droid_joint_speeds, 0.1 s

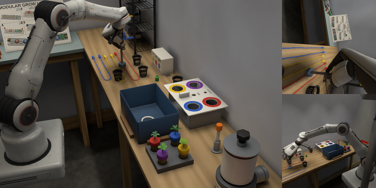R joints -45 35 77 -114 -51 66, 525 629 124, 44 35 -83, -62 79 1, 0, tips 21 48 177, 23 77 179, 9 62 106, -14 57 94, -30 55 85. Torso joints 470. Base. Camera 303 -970 800, 17 83 -52, 97 -22 -3

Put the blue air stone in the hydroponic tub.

[-0.01, 0.00, -0.02, -0.02, -0.01, 0.03, 1.00, 0.004, 0.055, -0.017, 0.007, -0.048, -0.021, 0.000, 0.000, 0.000, 0.000, 0.000, 0.000, 0.000, 0.000, 0.000, 0.000, 0.000, 0.000, 0.00]
